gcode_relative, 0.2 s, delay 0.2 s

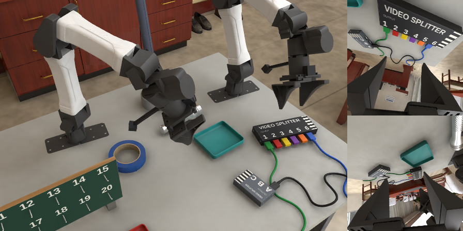R 301 -29 134, 7 63 -78, -97 21 8, 75. L 321 326 128, 57 -15 -81, 7 99 -13, 75. Camera 891 -326 791, -68 30 -67, 41 91 0

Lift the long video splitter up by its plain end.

T1 G91 G1 X5.1 Y51.6 Z-4.7 A0.7 B-2.2 C0.7 S75.0
